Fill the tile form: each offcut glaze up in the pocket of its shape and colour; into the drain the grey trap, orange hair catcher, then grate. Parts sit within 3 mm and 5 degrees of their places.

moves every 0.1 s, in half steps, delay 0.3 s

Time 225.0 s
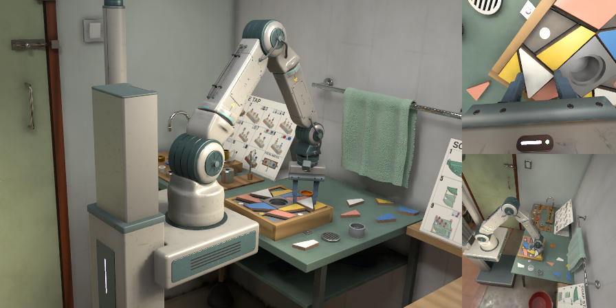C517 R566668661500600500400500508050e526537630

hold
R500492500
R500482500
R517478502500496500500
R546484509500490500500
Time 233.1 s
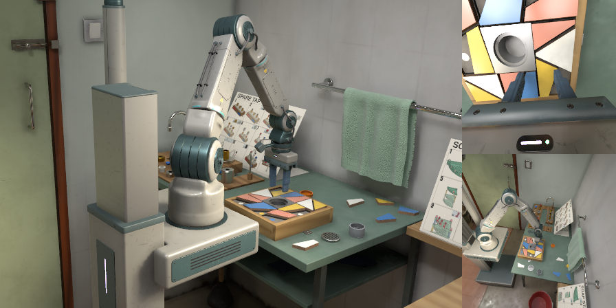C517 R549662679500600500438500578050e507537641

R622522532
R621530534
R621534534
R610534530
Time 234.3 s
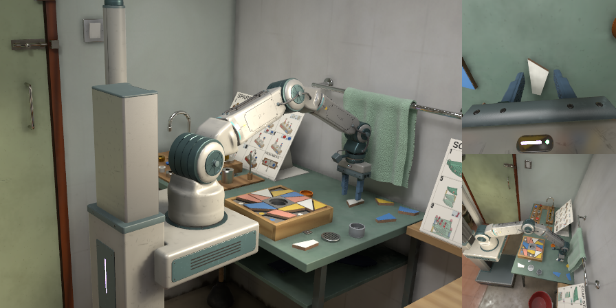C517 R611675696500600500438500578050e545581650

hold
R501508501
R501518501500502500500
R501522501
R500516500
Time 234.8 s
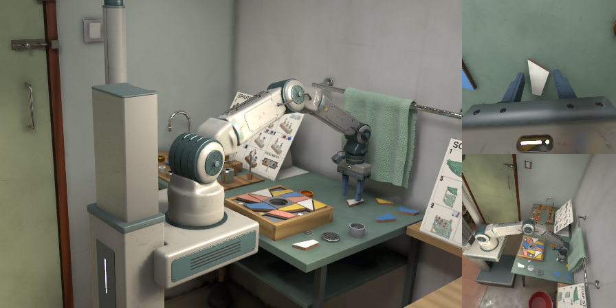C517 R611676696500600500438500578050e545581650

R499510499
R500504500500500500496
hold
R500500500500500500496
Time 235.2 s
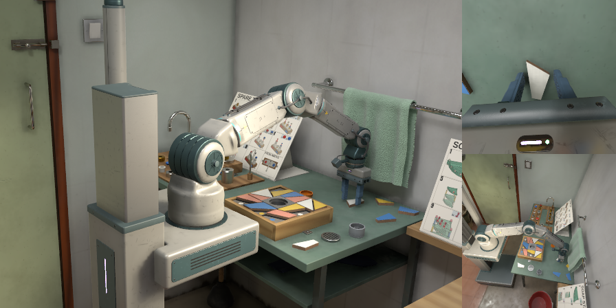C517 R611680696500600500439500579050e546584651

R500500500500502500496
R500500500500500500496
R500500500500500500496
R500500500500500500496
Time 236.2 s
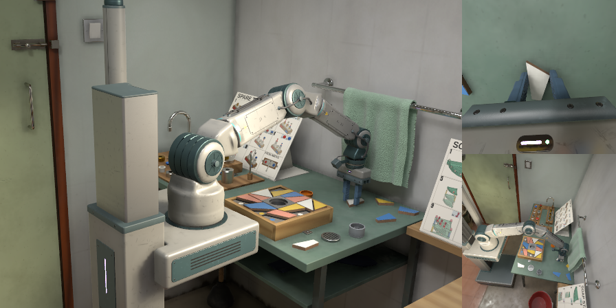C517 R611680697500600500439500579036e546584651

R471466487500484500500
R442466477500466500500
R412458469499448499500
R395452461497438500500
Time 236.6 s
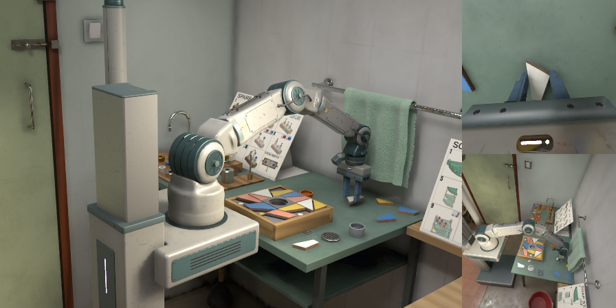C517 R610676696500600500437500578036e545582650

R386448456499434501500
R385452454499432501500e437398459
R385462454499430501500
R382472455499430501500
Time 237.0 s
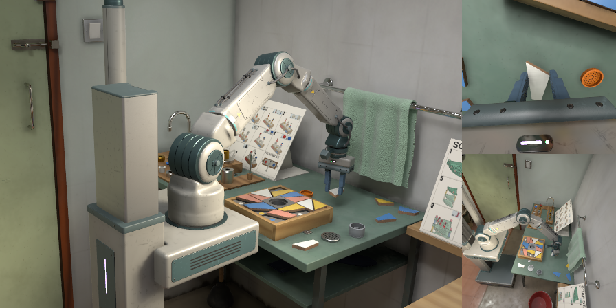C517 R591667689501600500412500548036e536561647

R380484453499428501500
R379494452500428500500
R379500455500428500500
R379502455499428501500
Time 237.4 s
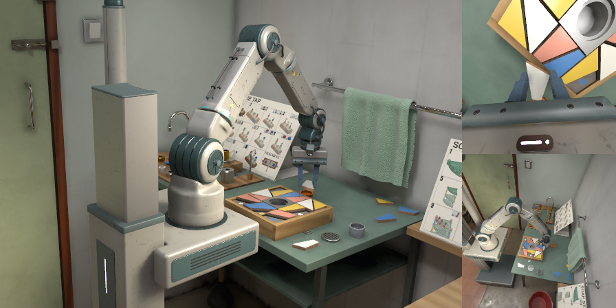C517 R563660677500600500400500492036e521537635

R380506453499428501500
R382508455499430501500
R396508460500440500500
R416508467500452500500
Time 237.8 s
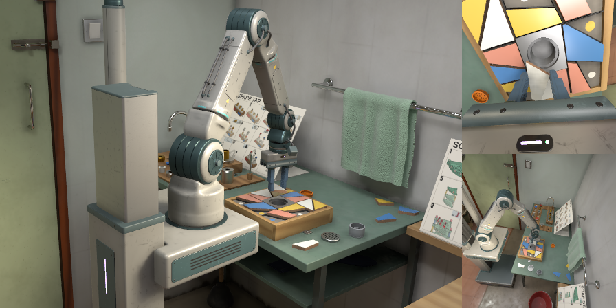C517 R541660668500600500415500448036e514530628

R447514478499468501500
R470518489499482501500
R490514496
hold
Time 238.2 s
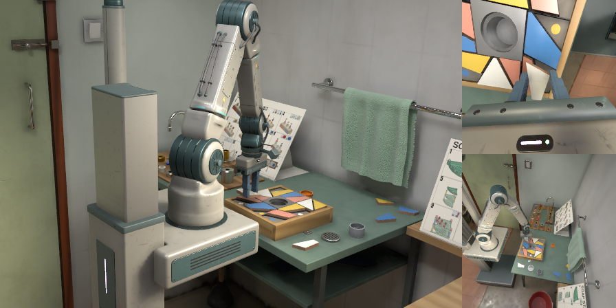C517 R521662660500600500443500418036e507525623

R501500499500500500506
hold
hold
hold
R500504500500502500500
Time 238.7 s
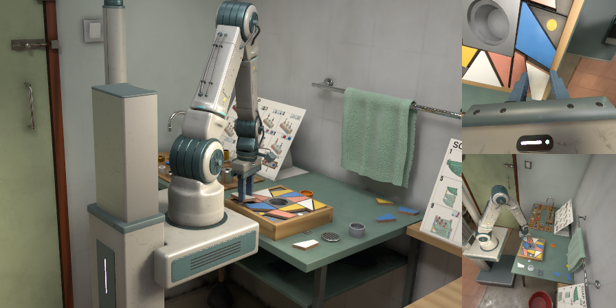C517 R518665659500600500447500415036e507526625

R499508501500504500500
R499512501
R500510500
R500508500
R500506500
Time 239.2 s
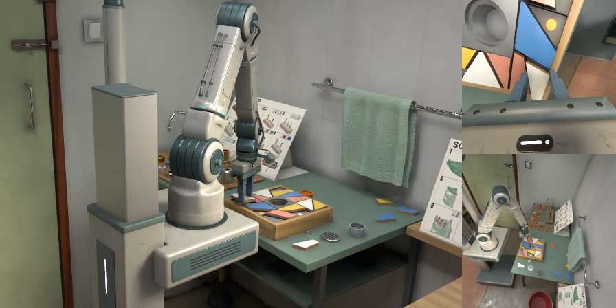C517 R518666659500600500446500416036e507526626

hold
hold
hold
hold
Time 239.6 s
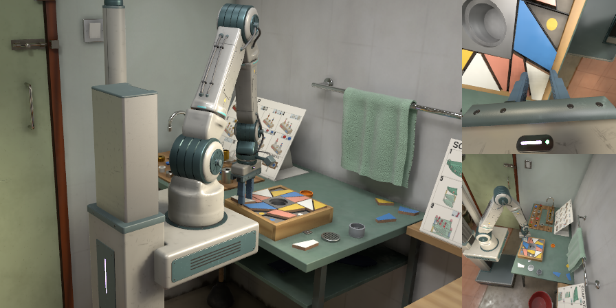C517 R518668659500600499446500416036e508528628

R501500499500498500500
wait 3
R500500500500500500510
R500500500500500500506
hold
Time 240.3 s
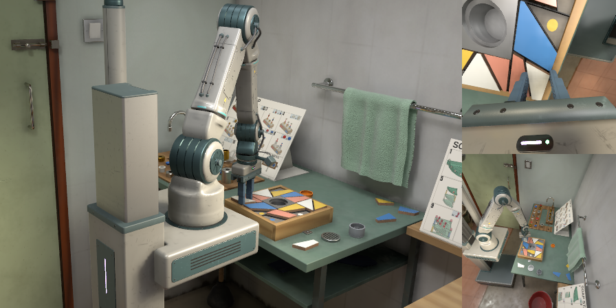C517 R519668659500600500446500416036e508528628

hold
R500494500
R500482497
R517478499500504500500
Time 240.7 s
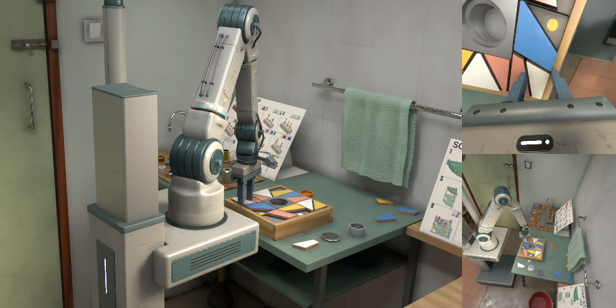C517 R519668659500600499446500416042e508528628

R550484502500510500500
R585490504500516500537e535506491
R612492505500520500500e546512494
R625492503500522500500e555516493
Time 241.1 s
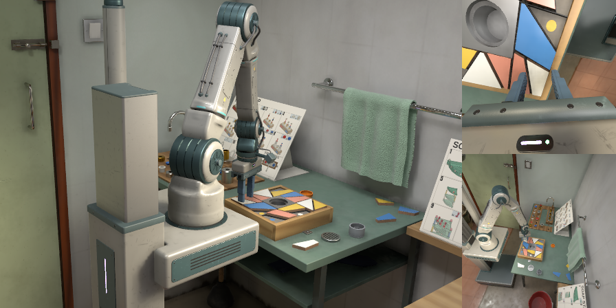C517 R519665659500600500446500416042e508526625

R630492502500524500500e558520493
R632494504501524499500e557524497
R629496504501524499500
R628498505500524500500
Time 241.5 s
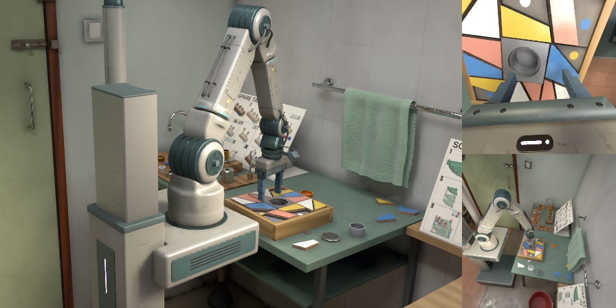C517 R545663660500600499433499426079e520529623

R629498504500524500500
R629502504501522499500
R629504504500522497500
R628510505499524499500
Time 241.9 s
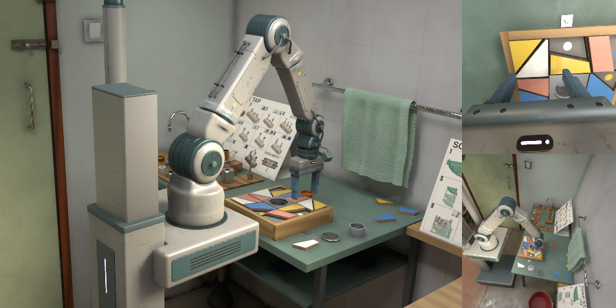C517 R569662662499600500422499437079e530535623

R626518504500524500500
R626528504501524499500
R625536503501522499500
R612538505501520499500
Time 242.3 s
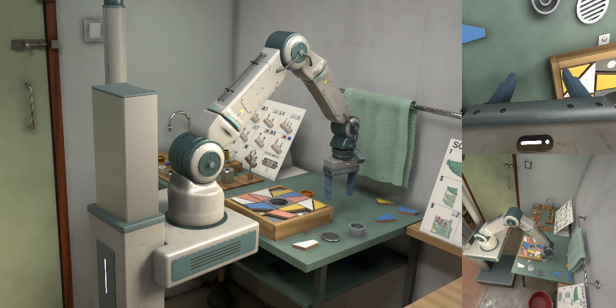C517 R596662663500600499413499451079e543546625

R596536504501518499500
R568530502500514497500
R538528502
R517518502501502499500
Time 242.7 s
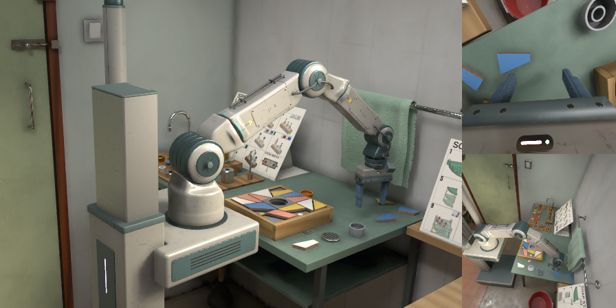C517 R622669664499600500406499466079e557565626

R507508501
hold
hold
hold
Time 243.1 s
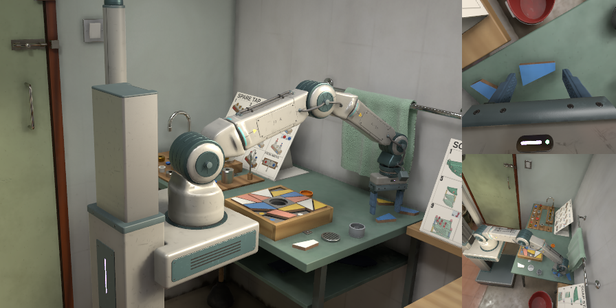C517 R632675664500600500404500472079e563577627

hold
R500510500
R500520500500502500500
R500522500
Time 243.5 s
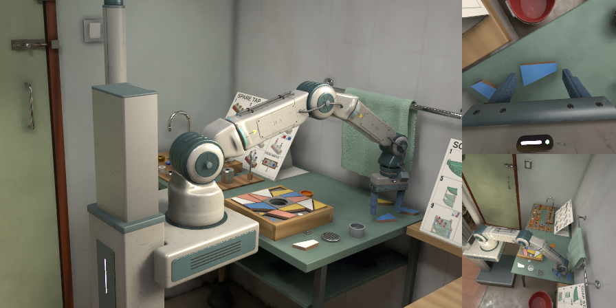C517 R632675664500600500404500472079e563578627

R500516500
R500510500
R500504500500500500497
hold
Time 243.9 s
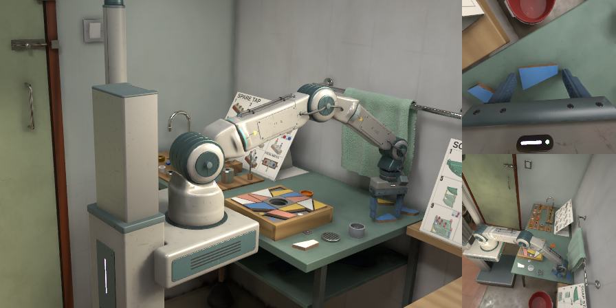C517 R632679664500600500404500473079e564580627

R499500499500500500497
R499500499500500500497
R500500500500500500497
R500500500500500500497
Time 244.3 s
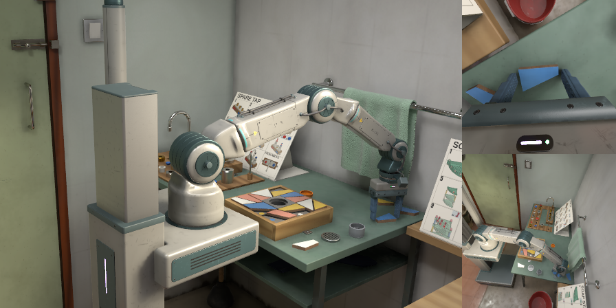C517 R632680664500600500404500473075e564580627

R500500500500500500497
R500500500500500500497
R500500500500500500497
R500500500500500500497
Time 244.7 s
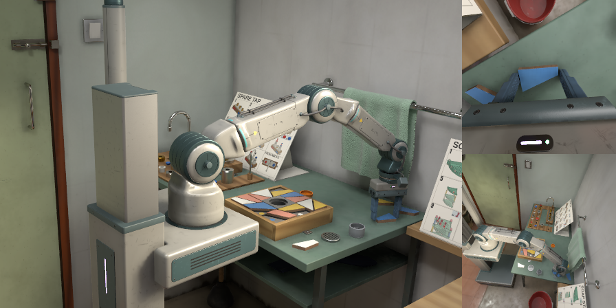C517 R632680664500600500404500473069e564580627

hold
R500500500500500500497
R500498500
R500486500
R496474499500502500500
R471466490500510500500
R442464480500520500500e461420505
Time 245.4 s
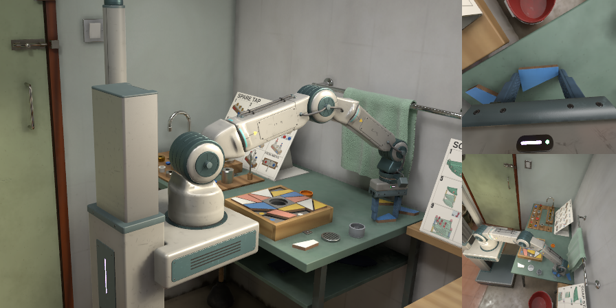C517 R632680664500600500404500473066e564580627

R414456473500530500500e442396504
R397450468500536500500
R388446463500540500500
R385450463499542501500
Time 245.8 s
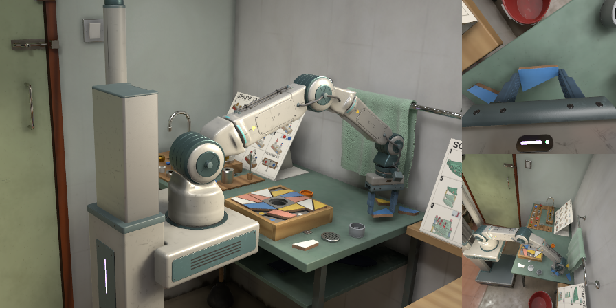C517 R626674662500600500402500480066e559570627

R382462463499542501500
R381474462499542501500
R379486460499542501500
R378494462499544501500
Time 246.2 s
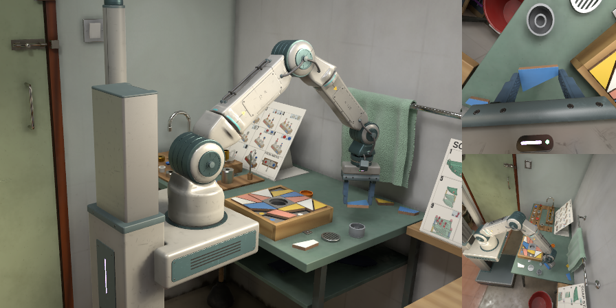C517 R600662654500600500401500513066e539543625

R375500462499544501500
R376504461500544500500
R378506459500544500500
R381508462501542501500
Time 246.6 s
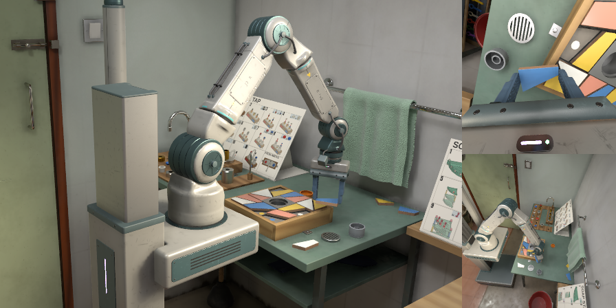C517 R578660646500600500408500540066e528533622

R395508467500538503500
R415510471499530501500
R445514483499518501500
R471518490500510500500
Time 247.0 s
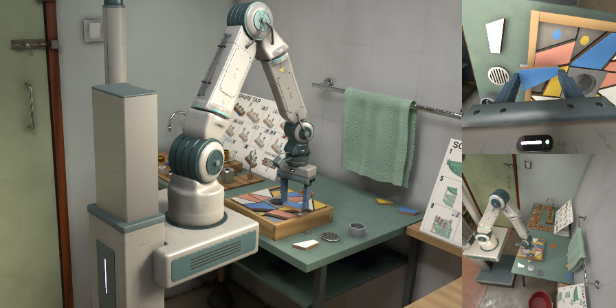C517 R552661638501600500426500567066e514525619

R490512496
hold
R500500500
hold
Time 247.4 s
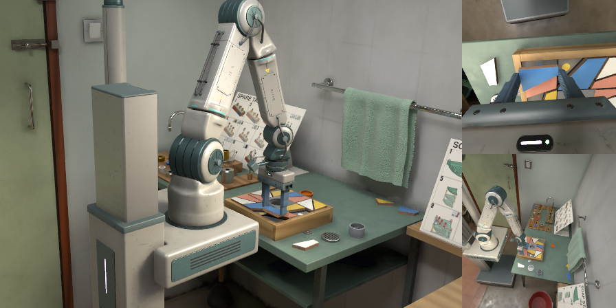C517 R539664633500600500437500578066e510524618

hold
hold
R500506500500502500500
R499510501
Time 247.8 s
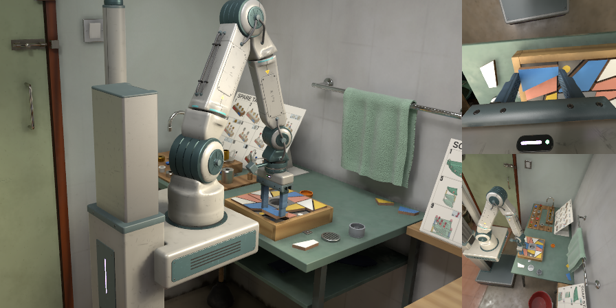C517 R539665633500600500437500578066e511524619

R499512501500502500500
R500510500
R501508499
R500506500
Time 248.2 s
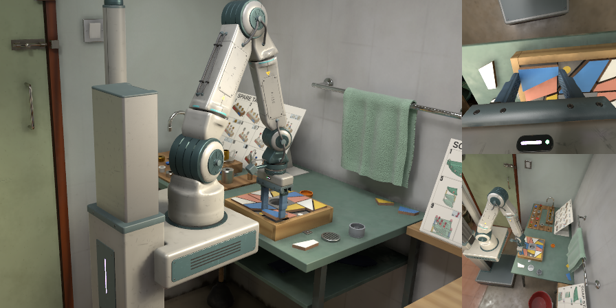C517 R539666633500600500438500579066e512524620

hold
hold
hold
R500500500500500500506
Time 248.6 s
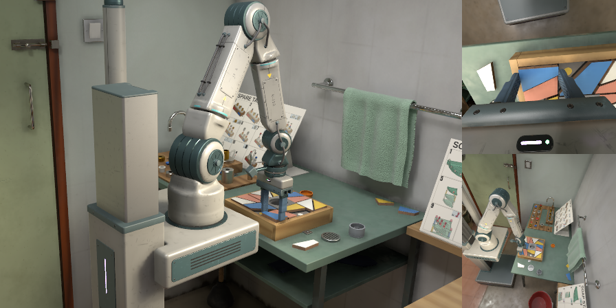C517 R539668633500600500439500579066e514526621

hold
hold
hold
R501494499
R500482500
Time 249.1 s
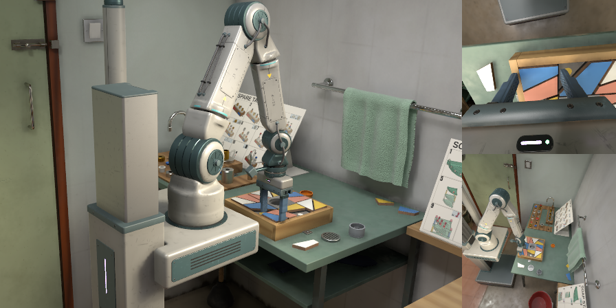C517 R538668633500600500439500579072e514526621

R511478491500502500500
R531484474500506500500
R553492456499510501471e522500482
R571496443500514500500e533506481
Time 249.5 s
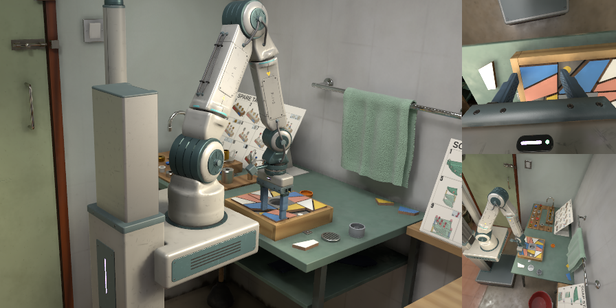C517 R539665633500600500439500579072e512525620

R578504438500516500500e549512479
R579516437500516500500e563520481
R565532446500514500500
R545546462500510500500
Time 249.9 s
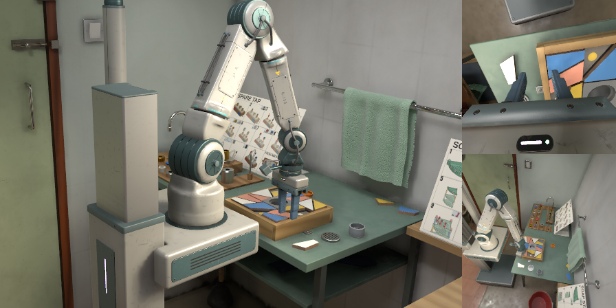C517 R551664624500600500445500584043e516524616

R527548479
R515538489499502499500
R504522496
R500508500
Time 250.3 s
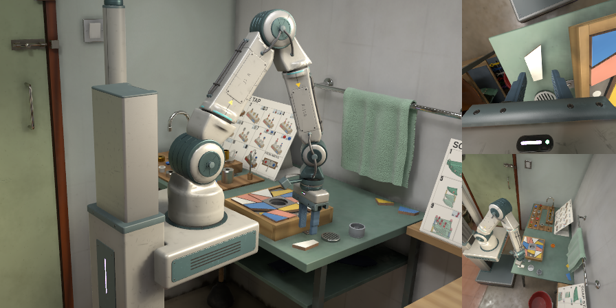C517 R564673613499600500453499588043e533532612

hold
hold
hold
R499510499500502500500
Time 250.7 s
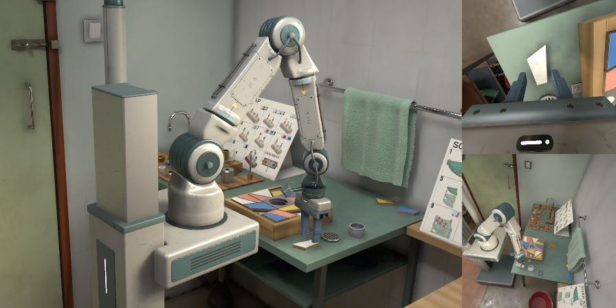C517 R564675613500600500453500588043e536534612

R499520499500504500500
R500522500
R500516500
R500510500
hold
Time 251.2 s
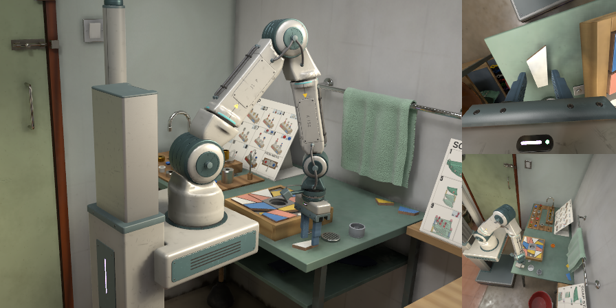C517 R564678613500600500455500589043e538535612

hold
R500500500500500500496
hold
R500500500500500500496
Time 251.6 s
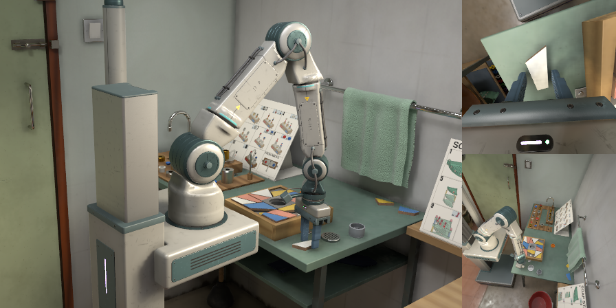C517 R565680613500600500455500589043e540537612

R500500500500500500496
R500500500500500500496
R500500500500500500496
R499500499500500500496
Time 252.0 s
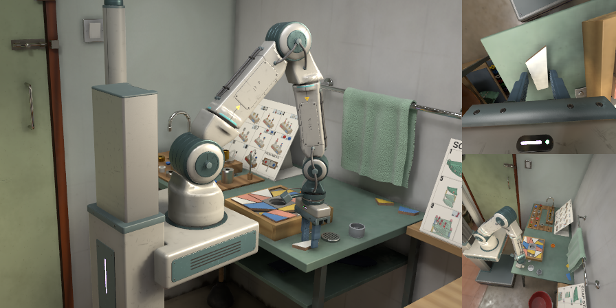C517 R565680613500600500455500589035e540537612

R499500499500500500496
hold
hold
R500496500500500500496
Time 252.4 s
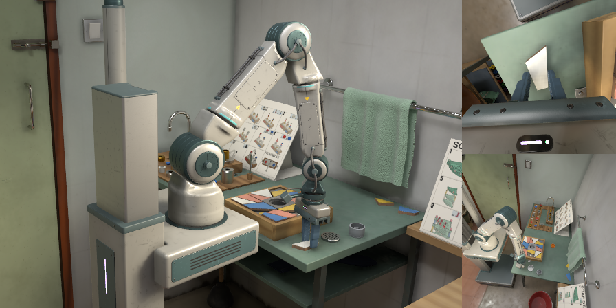C517 R564680613500600500455500589030e541537612

R500486500
R500472503
R499462518
R498454538
R499442558500502500500
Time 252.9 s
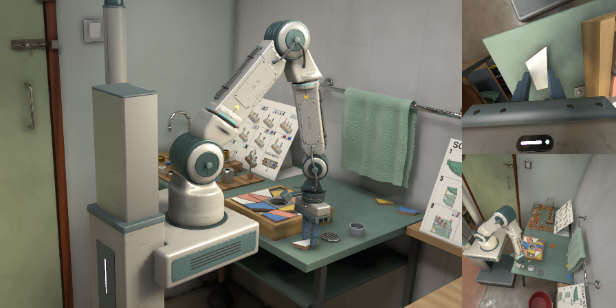C517 R564678613500600500455500589029e539536612

R496436572500504500500
R496450585
R496472594500502500500
R496492588500504500500
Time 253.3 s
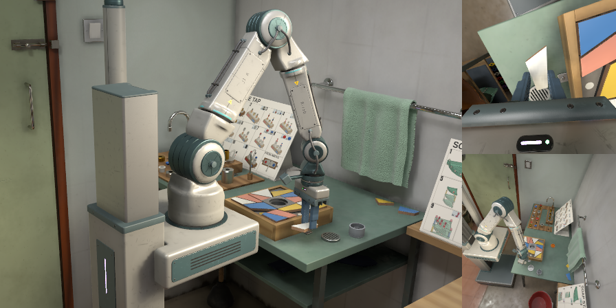C517 R564667622500600500456500590029e528530617

R496504572
R498512547
R500516524
R499512507
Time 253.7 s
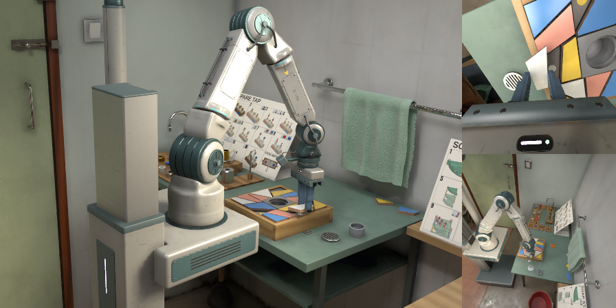C517 R562662640500600499458501591029e517529625

hold
hold
hold
R501504501
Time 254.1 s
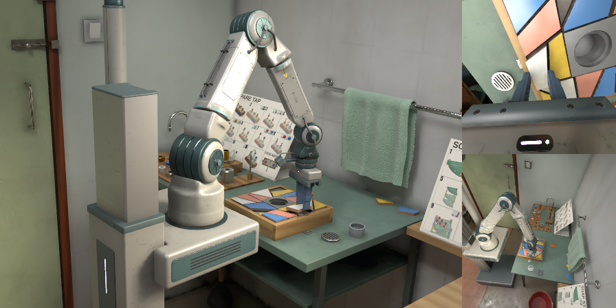C517 R562665645500600500458500591029e518532629

R501508501
R501512501
R499510501
R500508500
R500506500
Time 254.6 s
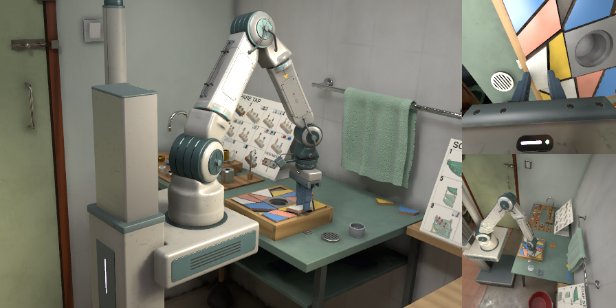C517 R562666645500600500458500591029e518533630

hold
hold
hold
R501500499500500500510
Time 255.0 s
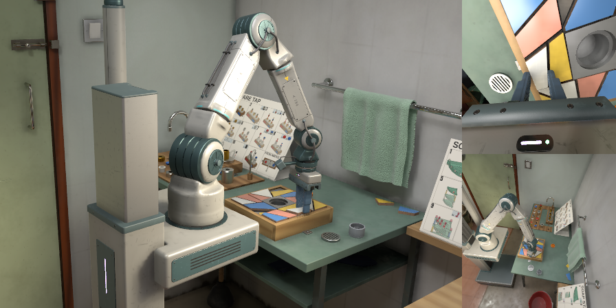C517 R562667645500600500458500591029e520534631

R500500500500500500506
R500500500
hold
R500494500
R500482500
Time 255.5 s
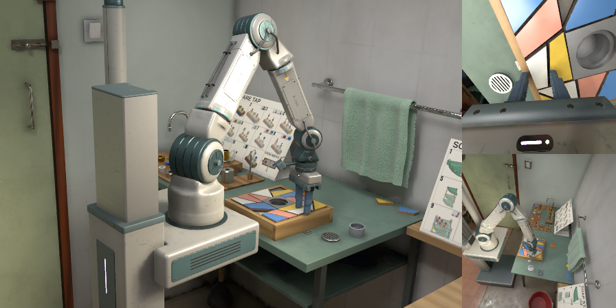C517 R562668645500600500458500591035e520534631

R517478505503496497500
R547484513504490493500
R582490523506484487465
R608492530509478484500
